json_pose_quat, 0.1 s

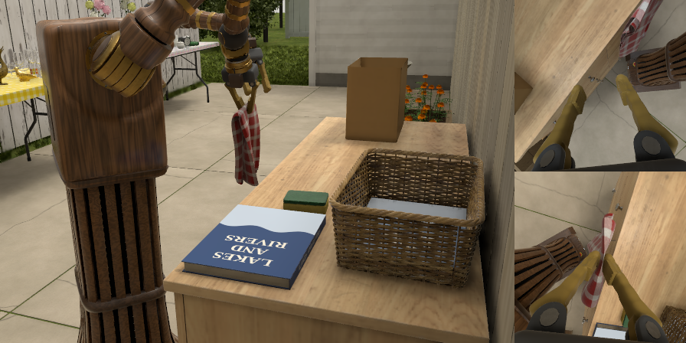R 387 -44 998, 24 25 -94, 73 -68 1, 3. L 494 111 1018, 6 -50 -87, -99 -12 0, 51. Camera -156 -1282 1279, 40 86 -32, 90 -43 -3
{"right": {"position": [0.387, -0.044, 0.998], "rotation": [0.067, -0.902, -0.394, -0.162], "gripper": 0.003}, "left": {"position": [0.494, 0.111, 1.018], "rotation": [0.172, 0.723, -0.640, 0.194], "gripper": 0.051}}

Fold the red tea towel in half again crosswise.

{"right": {"position": [0.389, -0.045, 0.993], "rotation": [0.069, -0.902, -0.394, -0.161], "gripper": 0.000}}
